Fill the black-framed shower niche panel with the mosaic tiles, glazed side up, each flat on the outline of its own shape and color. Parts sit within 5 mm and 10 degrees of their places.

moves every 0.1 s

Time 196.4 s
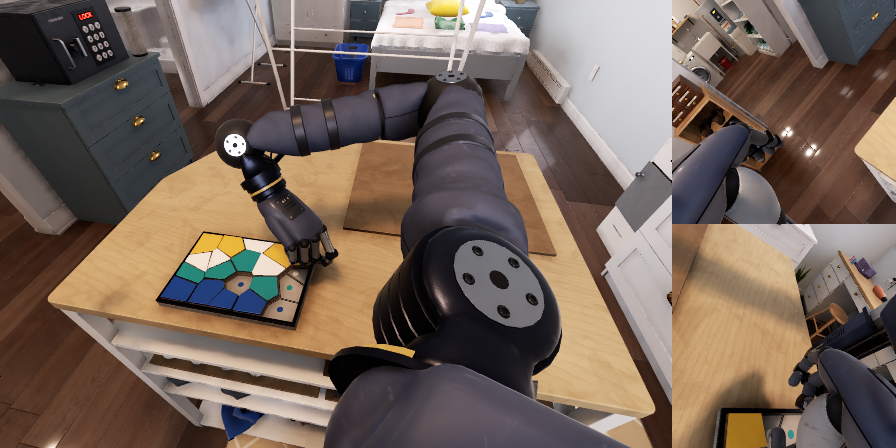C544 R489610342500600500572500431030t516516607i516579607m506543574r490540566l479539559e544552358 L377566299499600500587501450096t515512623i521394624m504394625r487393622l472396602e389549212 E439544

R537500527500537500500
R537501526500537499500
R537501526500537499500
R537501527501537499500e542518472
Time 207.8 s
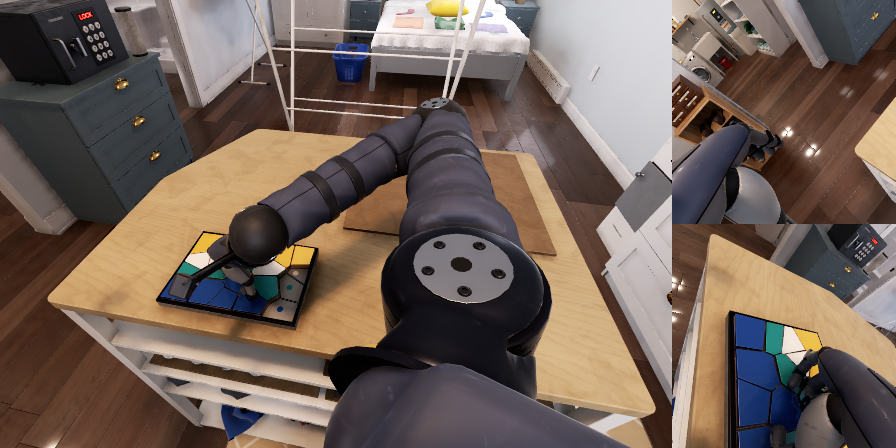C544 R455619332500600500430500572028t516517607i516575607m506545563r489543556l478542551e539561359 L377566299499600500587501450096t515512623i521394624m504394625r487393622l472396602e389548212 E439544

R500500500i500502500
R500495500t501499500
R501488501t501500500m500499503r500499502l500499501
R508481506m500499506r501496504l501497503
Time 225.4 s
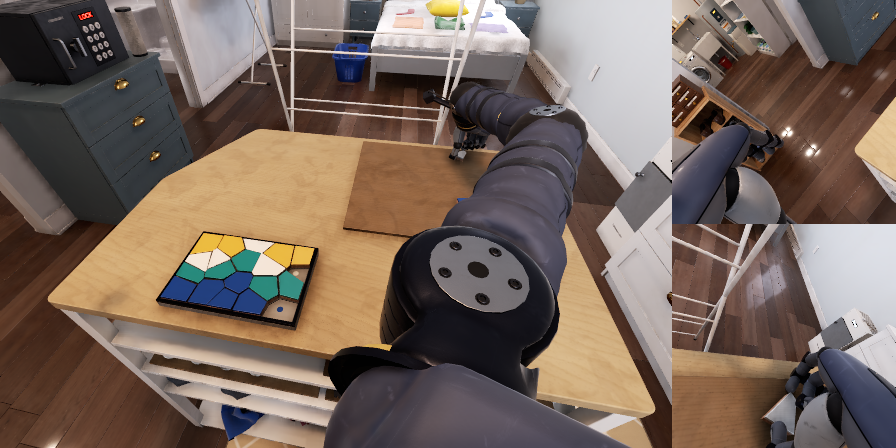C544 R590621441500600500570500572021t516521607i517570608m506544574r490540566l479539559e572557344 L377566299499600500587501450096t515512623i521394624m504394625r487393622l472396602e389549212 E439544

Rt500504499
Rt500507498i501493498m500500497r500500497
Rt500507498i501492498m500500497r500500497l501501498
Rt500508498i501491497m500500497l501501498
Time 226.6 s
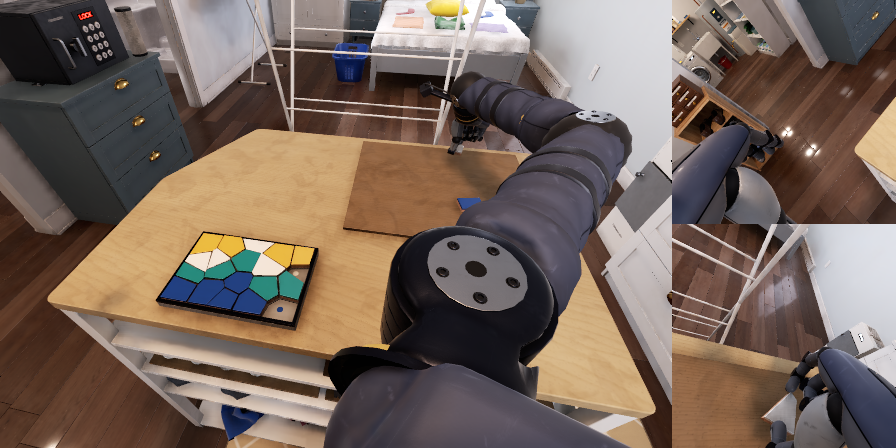C544 R583613435501600500559499581020t517521607i517570608m506544563r490541557l478541552e582556335 L377566299499600500587501450096t515512623i521394624m504394625r487393622l472396602e389548212 E439544

R459497459499477501500e530501465
R456499456499475501500e526500466
R456501456499474501500r499501499e521499469
R456502457499474501500e517499473
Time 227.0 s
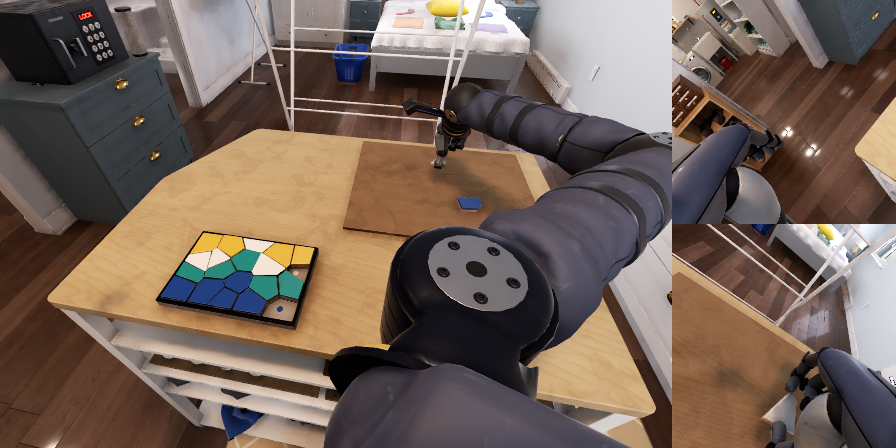C544 R565612417501600501527499596021t517521607i517570608m506545562r490542556l478542551e593556321 L377566299499600500587501450096t515512623i521394624m504394625r487393622l472396602e389548212 E439544

R456502457499475501500e513499477
R456502457499475501500e511499480
R455502456499475501500
R455502456499475501500
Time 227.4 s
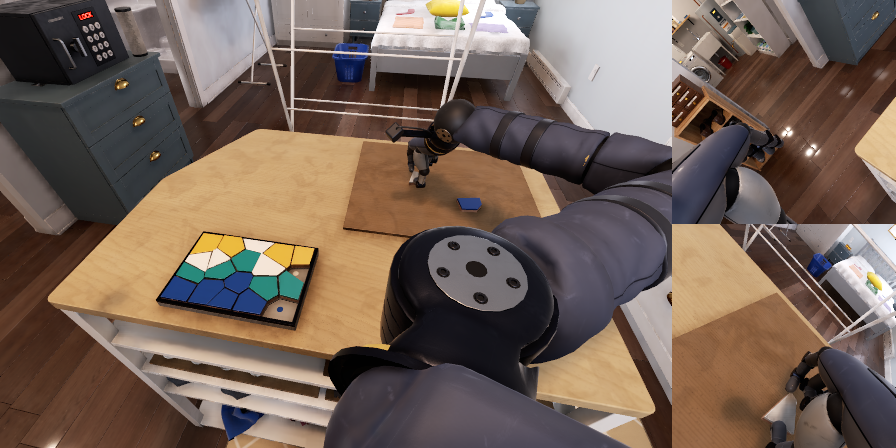C544 R546612399500600500491500600021t517521607i517570608m506545562r490543556l478542551e597555311 L377566299499600500587501450096t515512623i521394624m504394625r487393622l472396602e389549212 E439544

R456502456499474501500e505497488
R456502457499474501500e503500493
R456502457499475500500e501497497
R456502456499475500500e500496501
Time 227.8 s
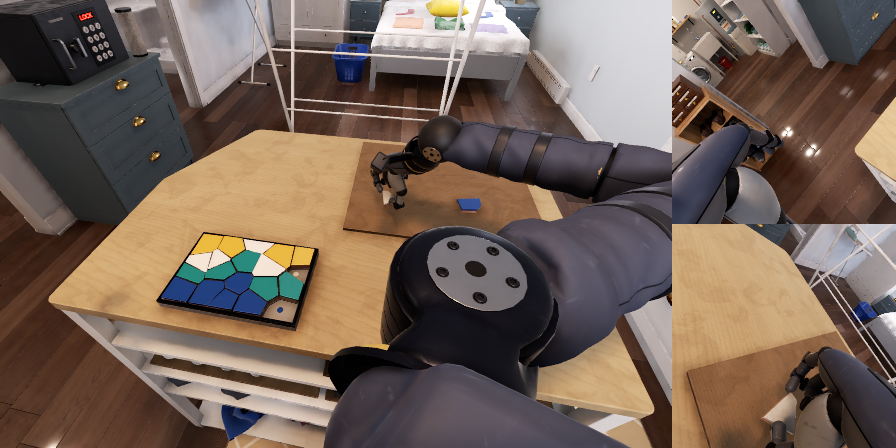C544 R526612381501600501455500589021t517521607i517570608m506545562r490543556l478542551e599555308 L377567299499600500587501450096t515512623i521394624m504394625r487393622l472396602e389549212 E439544

R455502456499475501500e499498504
R455501457499475501500e496498510
R456503457499475500500e492498517
R456502457499475501500e490500520
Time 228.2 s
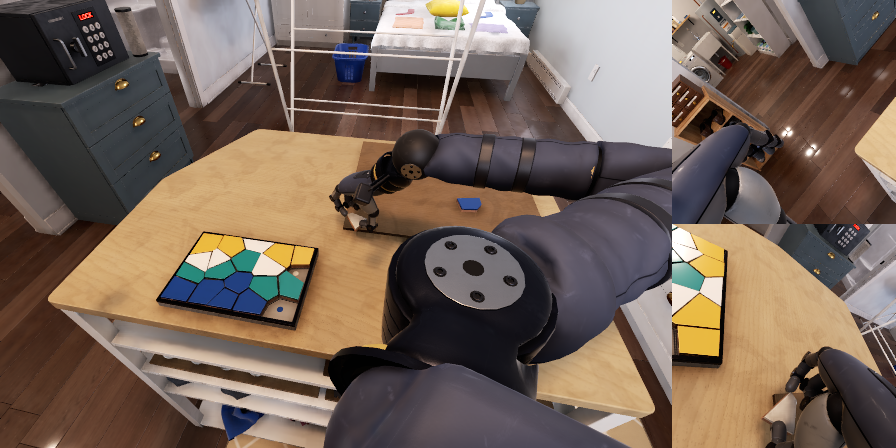C544 R507612363501600500425500567021t517521607i517570608m506545562r490543556l478542551e597554313 L377566299499600500587501450096t515512623i521394624m504394625r487393622l472396602e389549212 E439544

R457502457500475501500e487500524
R458502459500476500500e483501530
R461503462499478500500e479501533
R468504468499482500500e479502529
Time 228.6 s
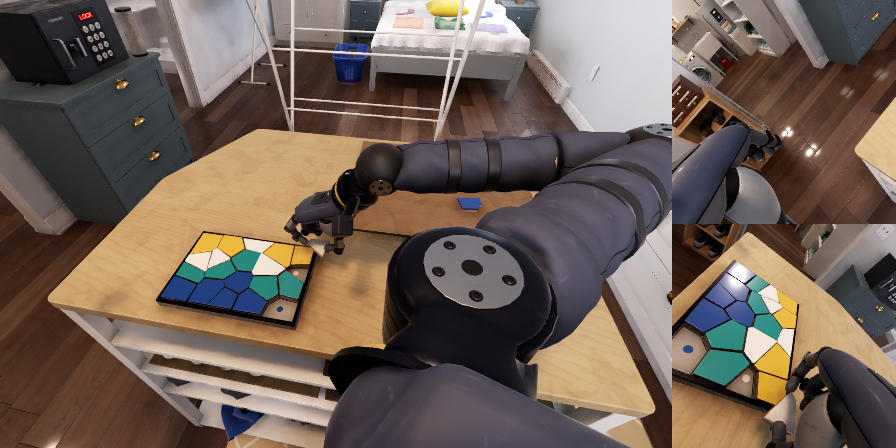C544 R489613345501600500407500536021t517521607i517570608m506545562r490543556l478542551e590554326 L377566299499600500587501450096t515512623i521394624m504394625r487393622l472396602e389548212 E439544

R476504476500486501500
R485504485500491501500
R493505493
R497507497499499500500
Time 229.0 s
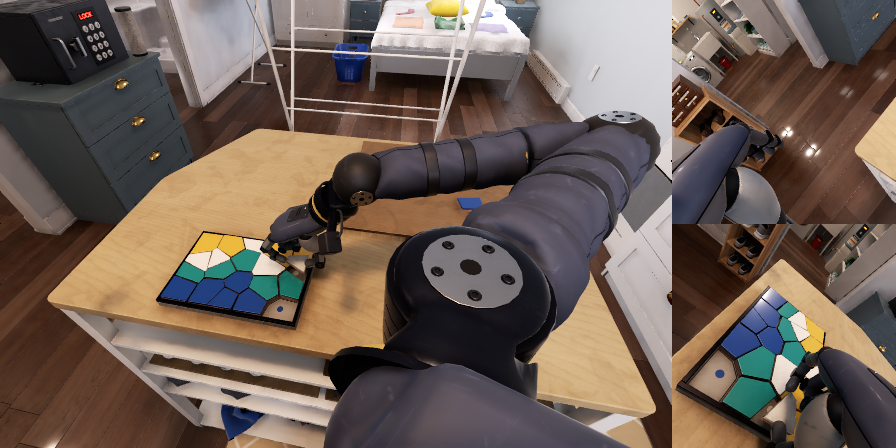C544 R481614338500600500403500523021t517521607i517570608m506545562r490543556l478542551e584554333 L377566299499600500587501450096t515512623i521394624m504394625r487393622l472396602e389548212 E439544

R499508499
hold
hold
hold
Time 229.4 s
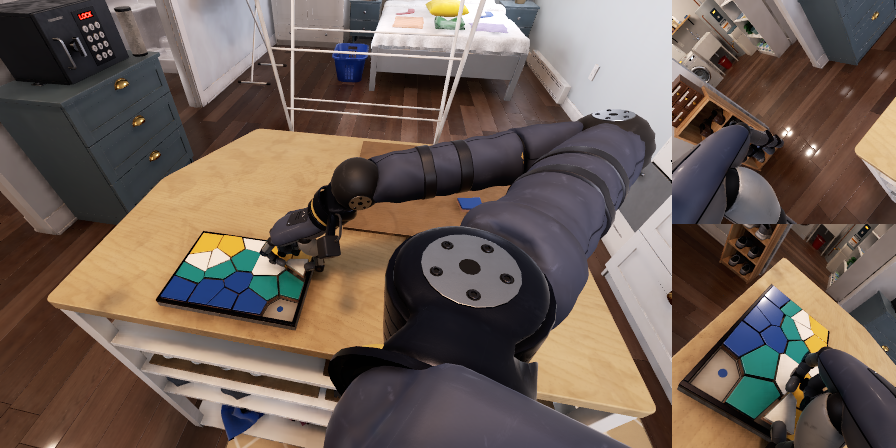C544 R481616338500600500403500522021t517521607i517570608m506545562r490543556l478542551e584554333 L377566299499600500587501450096t515512623i521394624m504394625r487393622l472396602e389548212 E439544

R500504500
R500506499
R500507499
R500506499
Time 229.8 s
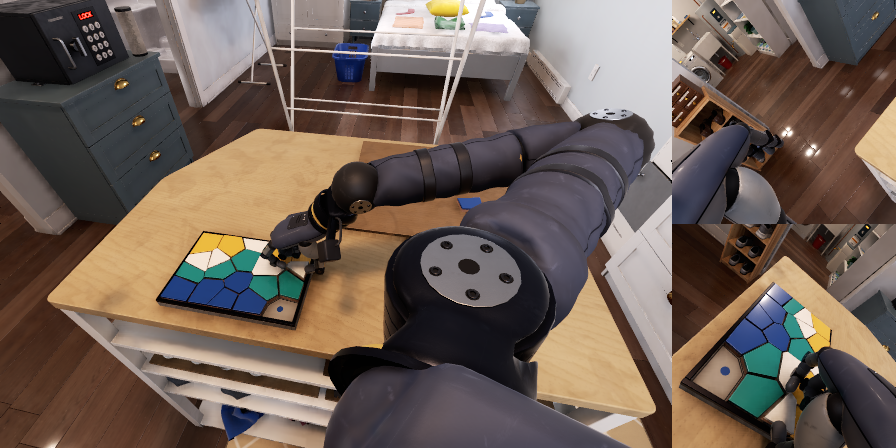C544 R481618338500600500403500522021t517521607i517570608m506545562r490543556l478542551e583554334 L377566299499600500587501450096t515512623i521394624m504394625r487393622l472396602e389548212 E439544

R500505500
R500505500
R500505500
R500505500t499506498i501493498
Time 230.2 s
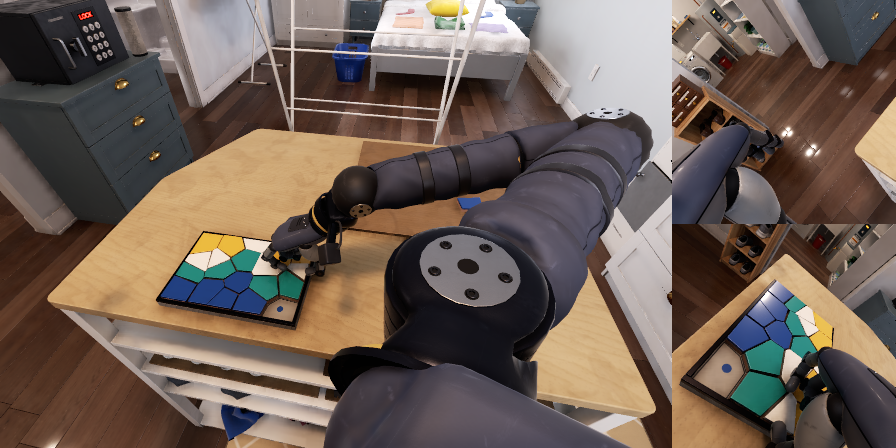C544 R481619338500600500403500522021t517521607i517570608m506545562r490543556l478542551e583554334 L377566299499600500587501450096t515512623i521394624m504394625r487393622l472396602e389548212 E439544

Rt500502499i501498499
Rt500499500i500501500
Rt500498500i500502500
Rt499497500i499503500
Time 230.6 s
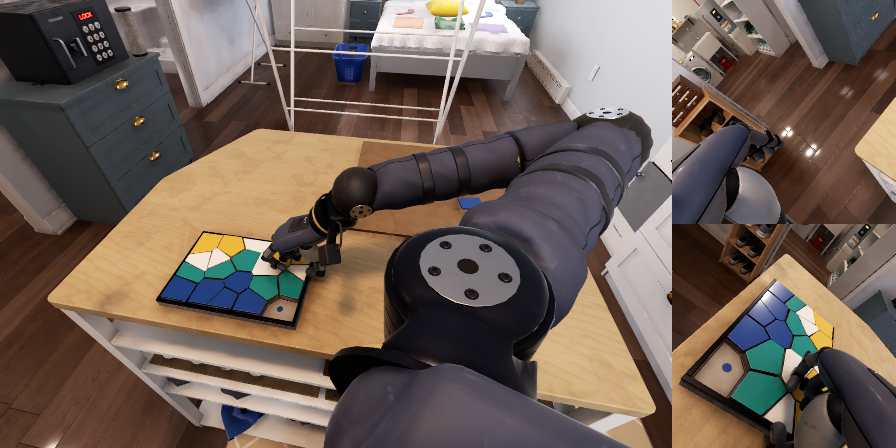C544 R481619338500600500403500522022t517520607i517571608m506545562r490543556l478542551e583554334 L377566299499600500587501450096t515512623i521394624m504394625r487393622l472396602e389548212 E439544

Rt500499500
R499500499
R499495499
R500488501i500502501m500500502r500499501l500499501
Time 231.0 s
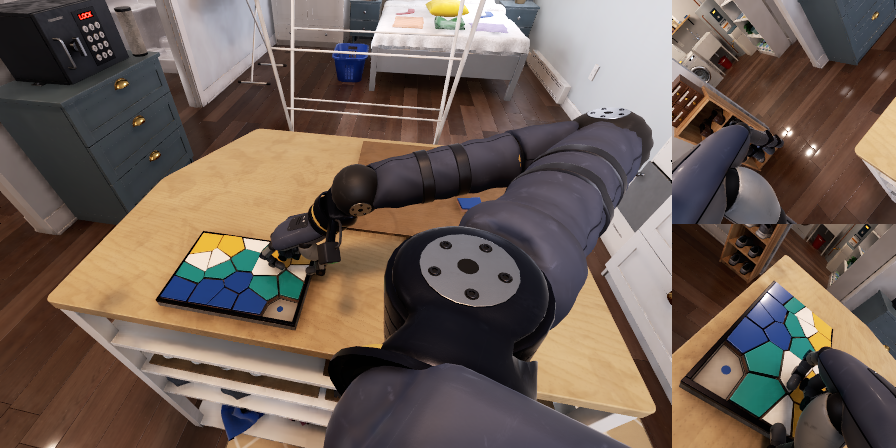C544 R481618338500600500403500522024t516519607i516573608m506545563r490543556l478542551e583554334 L377566299499600500587501450096t515512623i521394624m504394625r487393622l472396602e389548212 E439544

R506480509i500501500m500499506r501497503l500500503
R511477515m500498507r500498506l500499504e515501484
R509485511t500501499i500499499m500499507r500499504l501498506
Rm500500505r500500503
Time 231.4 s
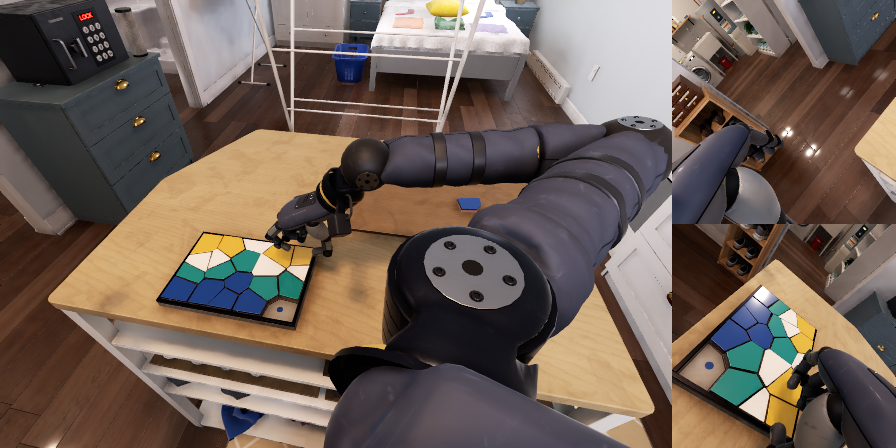C544 R484610342500600500403500522023t517520607i516574608m506543571r490540561l478540556e587554329 L377566299499600500587501450096t515512623i521394624m504394625r487393622l472396602e389549212 E439544

Rm500501504r500500502l500500502
Rr500500502l500500502
Rr500500502
Rr500500502l501499502
